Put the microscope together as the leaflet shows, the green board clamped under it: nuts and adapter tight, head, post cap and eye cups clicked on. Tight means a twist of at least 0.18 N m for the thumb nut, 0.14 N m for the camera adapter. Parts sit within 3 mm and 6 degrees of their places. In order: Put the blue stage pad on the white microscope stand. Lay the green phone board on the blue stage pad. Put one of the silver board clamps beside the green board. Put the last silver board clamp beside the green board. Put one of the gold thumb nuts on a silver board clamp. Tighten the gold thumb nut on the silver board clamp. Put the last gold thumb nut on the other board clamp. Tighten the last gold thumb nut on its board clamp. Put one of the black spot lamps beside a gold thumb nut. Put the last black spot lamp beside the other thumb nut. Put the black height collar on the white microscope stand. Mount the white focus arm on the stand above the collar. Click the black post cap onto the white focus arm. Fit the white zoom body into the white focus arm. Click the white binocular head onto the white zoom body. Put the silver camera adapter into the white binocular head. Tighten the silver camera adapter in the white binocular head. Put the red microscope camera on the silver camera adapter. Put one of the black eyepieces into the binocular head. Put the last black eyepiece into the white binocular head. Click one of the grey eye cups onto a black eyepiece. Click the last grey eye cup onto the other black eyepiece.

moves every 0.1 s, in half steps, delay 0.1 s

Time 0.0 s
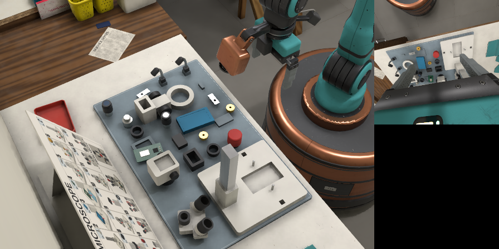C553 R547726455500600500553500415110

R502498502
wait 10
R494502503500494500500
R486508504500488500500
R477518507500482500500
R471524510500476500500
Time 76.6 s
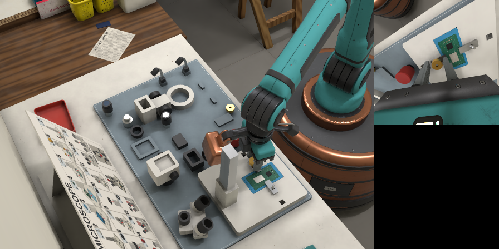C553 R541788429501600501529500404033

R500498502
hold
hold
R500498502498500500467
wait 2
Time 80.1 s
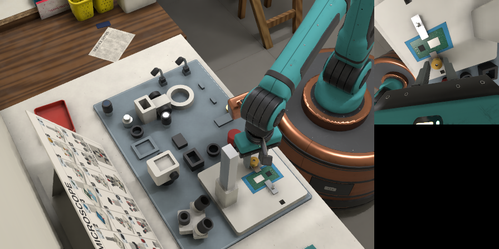C553 R541788428500600500410500457033

R500498502500390500500
R500498502498390500500
R500498502498390500500
R500498502498390500500
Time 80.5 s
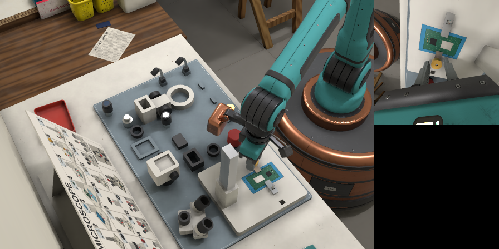C553 R541788429501600500457501410033

R500498500500400500500
R500498500500418500500
R500496502500444500500
hold
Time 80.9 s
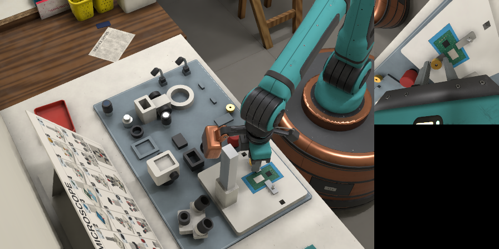C553 R541788428501600501517501401033

R501496504498490500500
R500498502
hold
hold
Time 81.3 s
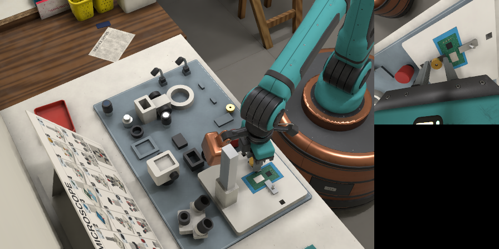C553 R541788429501600500530500405033

R500498502500500500467
hold
hold
hold
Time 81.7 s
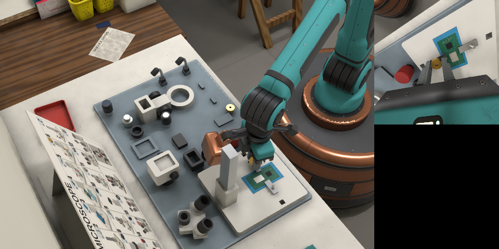C553 R541788429501600500530500405024

R500496502500514500500
R502496502500540500500
R502496502500570500500
R502498502500592500500
R502498502500604500500
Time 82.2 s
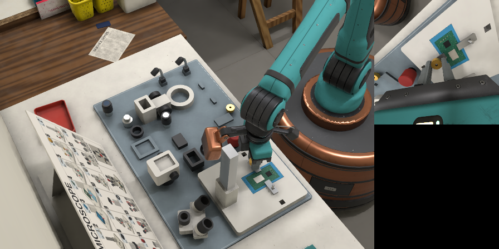C553 R541788429501600500510500401024

R502498502500608500500
R502496502500610500500
R502496502500610500500
R500496502500612500500
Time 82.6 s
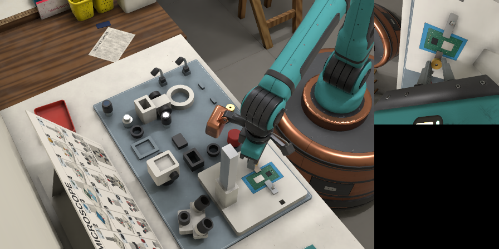C553 R541788429500600500449500414024

R500496502500610500500
R500496502500610500500
R500496502500610500500
R500496500500600500500
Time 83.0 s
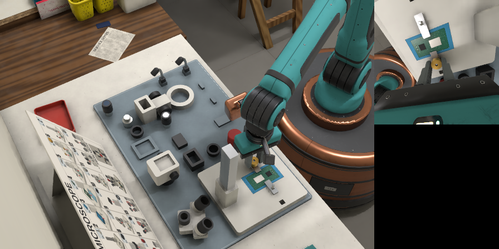C553 R541788428500600500406500465024

R500496500500582500500
R500496500500556500500
hold
R500496500500510500514
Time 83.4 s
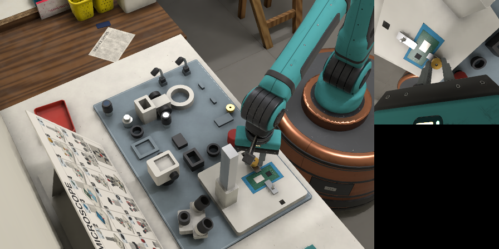C553 R541788428500600500402500518024

R500496500500502500508
hold
hold
R500498502500484500500
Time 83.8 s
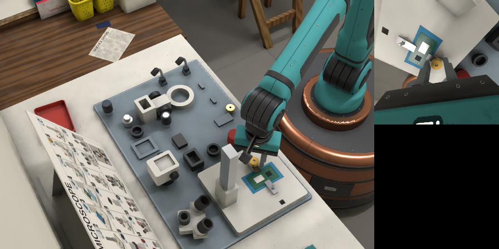C553 R541788428500600500403500523032

R502498502500460500500
R502498502500430500500
R502498504498408500500
R501498504498396500500
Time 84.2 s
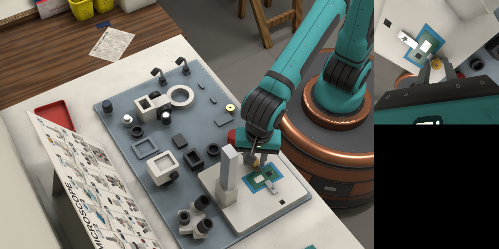C553 R541788428500600500400500503032

R501498504500392500500
R500498502500390500500
R502498502500390500500
R502498502500390500500
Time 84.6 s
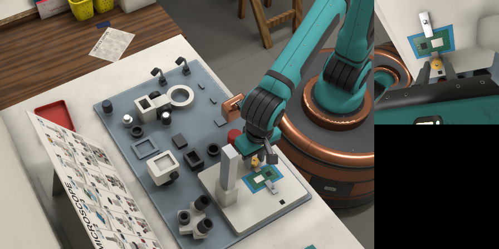C553 R541788428500600500418500442032

R500496502500390500500
R500496502500390500500
R500496502498390500500
R500498502498400500500
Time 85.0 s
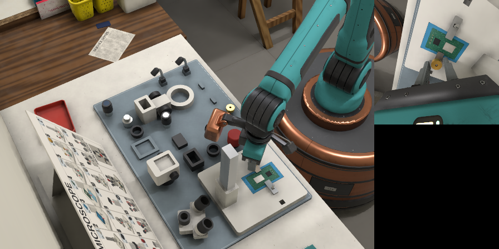C553 R541788428501600501473501404032

R500498502498418500500
R500498502500444500500
hold
hold
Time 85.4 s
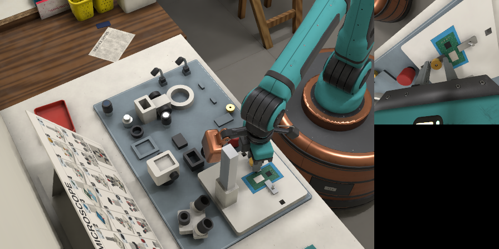C553 R541788429501600501525500403032

hold
R501496504498500500500
hold
hold
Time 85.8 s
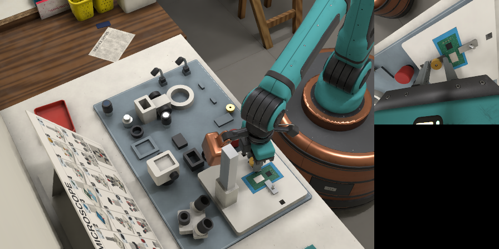C553 R541788429500600501529500404032

R500498502
R500498502500500500467
hold
R500498502
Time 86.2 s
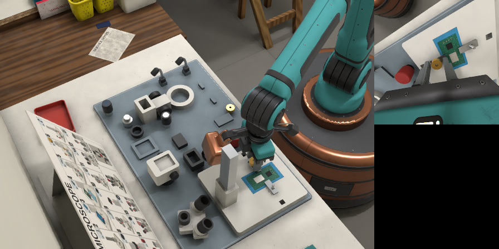C553 R541788429500600500530500405025

hold
R500498502500514500500
R500498500500540500500
R500498500500570500500
R500498500500592500500
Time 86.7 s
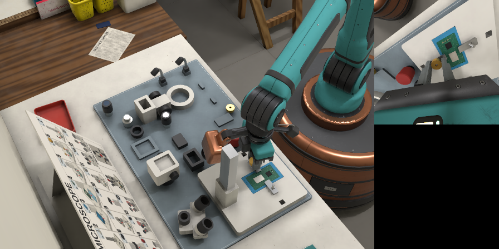C553 R541788429501600500522500402024

R500498502500604500500
R500498502500608500500
R500498502500610500500
R500498502500610500500
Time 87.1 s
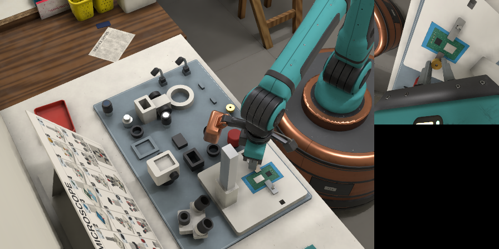C553 R541788429500600500463500407024

R500498502500610500500
R500498502500610500500
R500498502500610500500
R500498502500610500500
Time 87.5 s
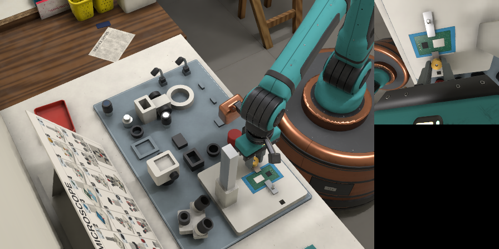C553 R541788428500600500413500450024

R500498502500600500500
R501498504500582500500
R501498504500556500500
R501498504500530500500
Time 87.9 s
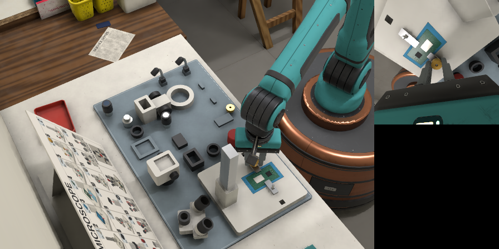C553 R541788428500600500400500509024

hold
hold
hold
R502498504500498500514
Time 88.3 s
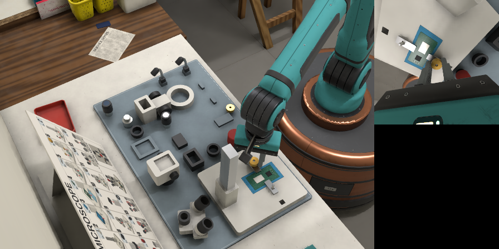C553 R541788428500600499403500523024

R502498504500498500508
hold
R500496502
R500496502500496500500
R500496502500474500500
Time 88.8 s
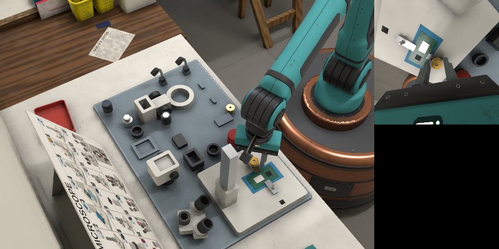C553 R541788428500600500403500522032

R500498502500446500500
R500498500500418500500
R500498500500402500500
R500498500500394500500
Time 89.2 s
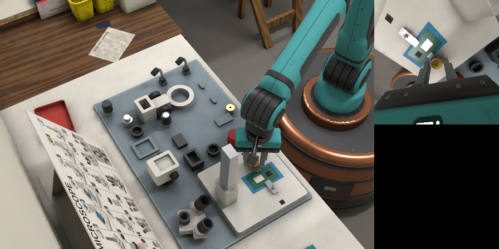C553 R541788428500600500400500496032

R500498502500390500500
R500498502500390500500
R500496502498390500500
R502496502498390500500
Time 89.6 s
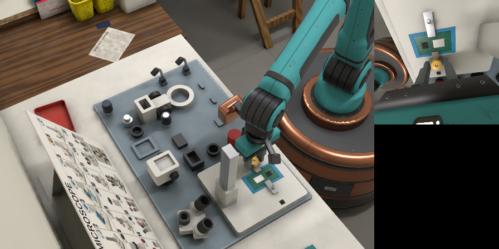C553 R541788428501600500424501435032

R502496504498390500500
R501496504500390502500
R501498504500392502500
R500498502500408500500
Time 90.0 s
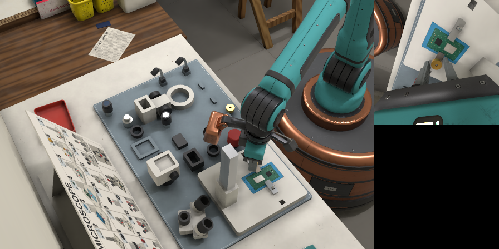C553 R541788429501600500481500402032

R500498502498430500500
R500496500498460500500
R500496502498482500500
hold
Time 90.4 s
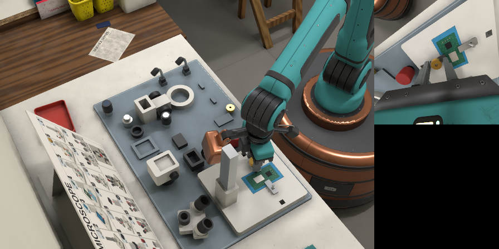C553 R541788429500600500528500404032

R500498502
hold
R500498502500500500467
hold
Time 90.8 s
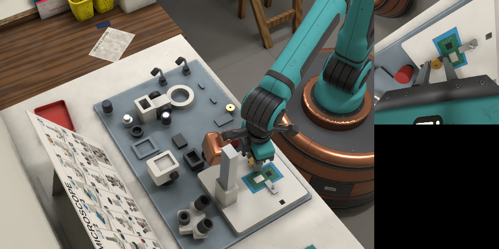C553 R541788428500600500530500404032

hold
hold
R502498502500506500500
R500498502500528500500
R500496502500554500500
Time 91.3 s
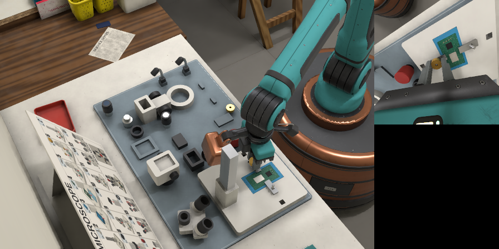C553 R541788429500600500529500404023

R500498502500582500500
R500498500500598500500
R500498502500606500500
R502498502500608500500
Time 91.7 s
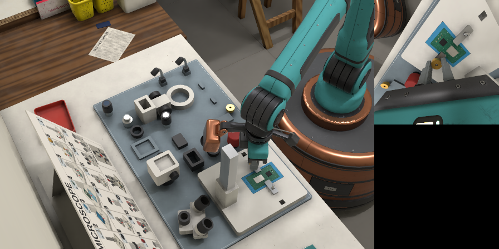C553 R541788429500600500487500401023

R502498502500610500500
R502498502500610500500
R502498502500610500500
R502498502500610500500
